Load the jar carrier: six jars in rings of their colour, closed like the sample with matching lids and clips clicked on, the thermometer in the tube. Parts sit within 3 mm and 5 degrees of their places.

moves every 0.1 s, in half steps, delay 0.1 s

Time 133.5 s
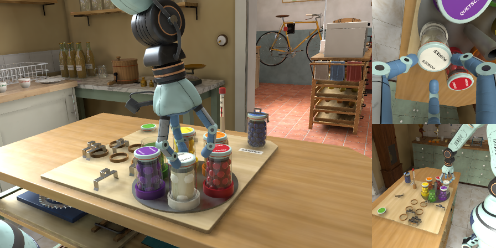C517 R496563395518598498564490576056t500462647i533520647m472516646e436436368

R500504500t500512497i486489495m510494497
hold
hold
Rt500508498i492488497m499501500
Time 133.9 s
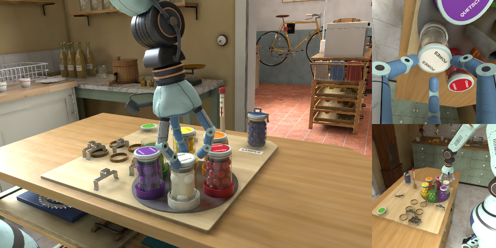C517 R496563395518598498564490576048t500464646i530521646m480511643e436436369

Rt500504499i496494499m498501501
R500500500t500499500i500499500m499501500
Rt500498500i502501500m498501500
R500498500t500496500i504502500m496502500
Rt500490500i510504500m485508502
Rt500489500i511503500m484509503
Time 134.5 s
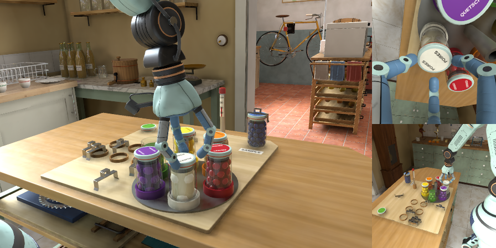C517 R496563395518598498564490576055t500460647i533523647m477513643e436436368

R500498500t500494500i506500500m486508502
Rt500499500m492505501
Rm496503501
Rm497502501
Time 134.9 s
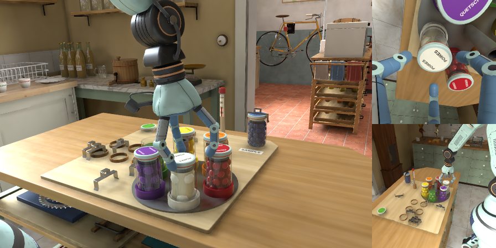C517 R496563395518598498564490576076t500452647i541524647m463521646e436436368

hold
hold
R500474500t500499500i501500500m499501500
R499450504
R491446532502502502500
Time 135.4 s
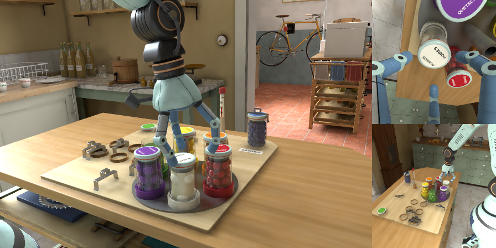C517 R496557396518598498564490576078t500453647i541524647m460523647e432434366

R483458563503502504500
R476478593505502505500
R470496610507504507500
R467508614507504507500
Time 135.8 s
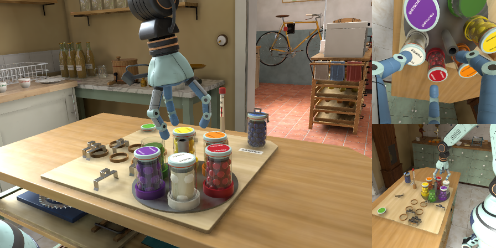C517 R492552411515599500566490575079t500452647i541524647m459524647e430434368

R467512616507504507500
R469514614507504507500
R469516616509504507500
R467518616509504507500
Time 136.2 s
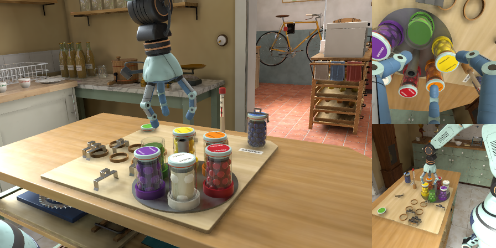C517 R485554436510599504569490572079t500452647i541524647m459524647e433439379

R467518614509504507500
R469518614509504507500
R469520614509504507500
R469522614509502507500
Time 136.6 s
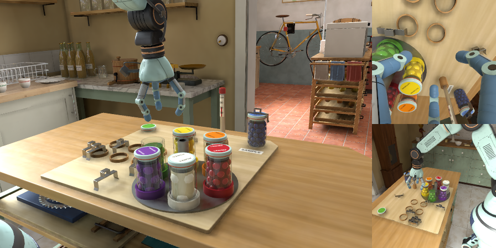C517 R477557462506599509571490569079t500452647i541524647m459524647e436446393

R469522614509502505500
R469522614509504505500
R468524612509504507500
R470526612509504507500
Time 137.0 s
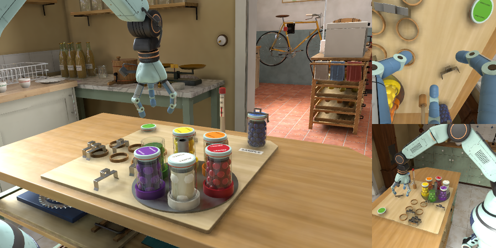C517 R470562487502599514574489567079t500452647i541524647m459524647e437457407

R471528614509504505500
R470532612509504505500
R470536610509504505500
R476540595509504505500
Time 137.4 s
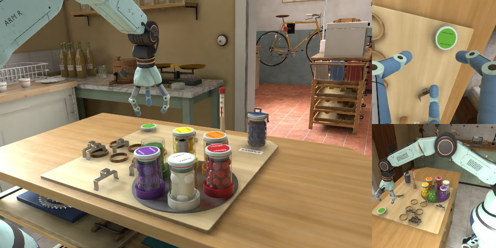C517 R463568512498598519576489564079t500452647i541524647m459524647e436475422

R480542580509502503500
R488538554506502501500
R493534531504502501500
R498520512
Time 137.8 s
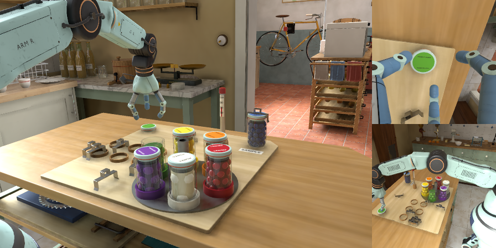C517 R459576527497597522578488562079t500452647i541524647m459524647e435495432

R500508502
hold
hold
R500512500
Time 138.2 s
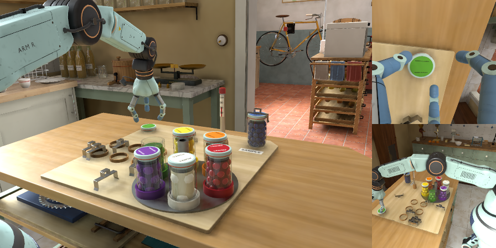C517 R459578528496597523578488562079t500452647i541524647m459524647e435498433

R498524498
R497528496
R498524498
R498518500
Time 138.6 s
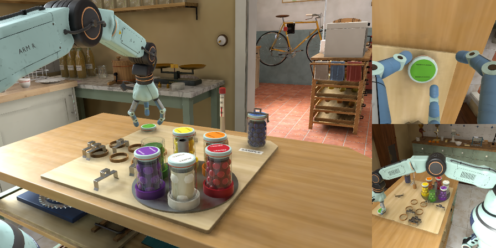C517 R458583527496597523578488562079t500452647i541524647m459524647e435499433

R500514500
R500510498
hold
R500500500
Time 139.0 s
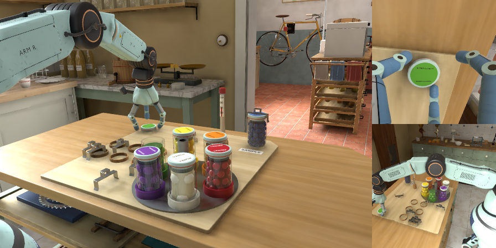C517 R458585527496597523578488562079t500452647i541524647m459524647e435500433

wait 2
Rt500512500i490494500m510494500
hold
Rt500504500i497498500m503498500
Rt500502499i496498499m505497499
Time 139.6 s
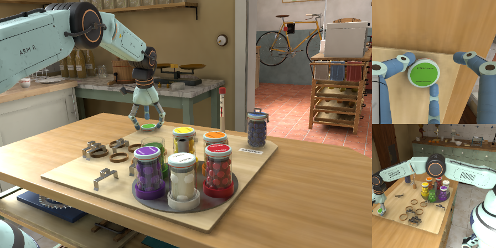C517 R458585527496597523578488562065t500460647i535520647m465520647e435500433

Rt500505498i492496497m509494497
Rt500510498i488493497m513492496
hold
R500500500t500512498i492495498m511490497
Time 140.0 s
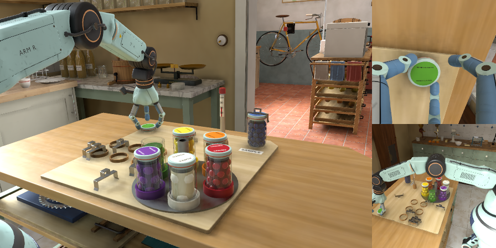C517 R458585527496597523578488562054t500462646i526515644m470521646e435500433

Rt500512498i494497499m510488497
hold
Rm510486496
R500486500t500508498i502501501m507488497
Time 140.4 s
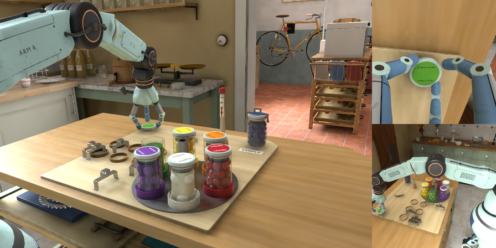C517 R458585527496597523578488562048t500463646i520512643m470522646e435500433

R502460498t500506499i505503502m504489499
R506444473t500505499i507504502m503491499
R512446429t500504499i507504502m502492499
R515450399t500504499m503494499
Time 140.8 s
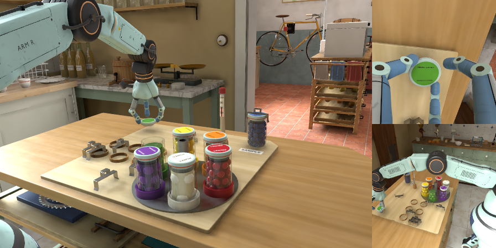C517 R459579525497597524578488562052t500463647i523514645m468521647e435493431

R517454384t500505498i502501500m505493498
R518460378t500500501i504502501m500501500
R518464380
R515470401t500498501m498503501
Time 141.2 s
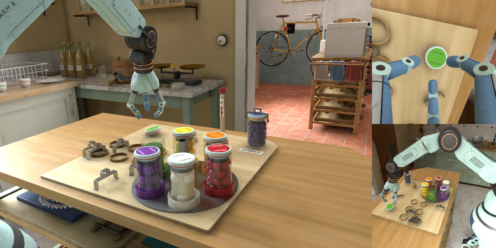C517 R462568501497597525578487561049t500467646i527516646m471515646e436466416

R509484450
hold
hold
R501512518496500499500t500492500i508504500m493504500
